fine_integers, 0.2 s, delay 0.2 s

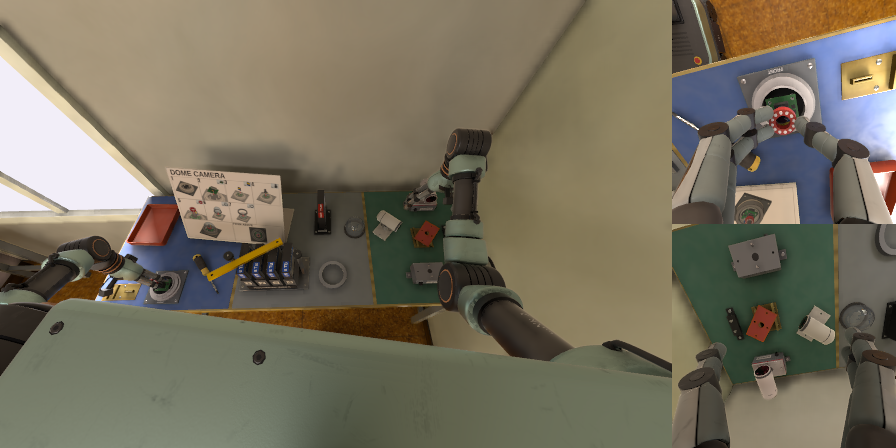R 573 -238 261, 0 0 -100, 0 100 0, 126, tips 0 -75 146, 12 74 147, -12 74 147. L 273 665 85, -1 0 -100, 13 99 0, 22, tips 0 20 146, 12 -20 146, -12 -18 146. Base. Camera 121 10 839, 52 6 -85, 12 -99 0
57256,-23828,26126,-2,-31398,18,12610,0,-7488,14559,1152,7362,14674,-1151,7362,14674,27291,66478,8484,-1992,-31231,30,2233,0,2042,14597,1152,-1954,14619,-1151,-1847,14637,0,0,0

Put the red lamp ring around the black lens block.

57260,-23820,26126,-3,-31397,2,12610,0,-7487,14559,1151,7361,14675,-1151,7361,14675,27339,66367,7854,-1967,-31081,-33,735,0,1170,14340,1152,-1230,14375,-1151,-1318,14461,-3,7,2
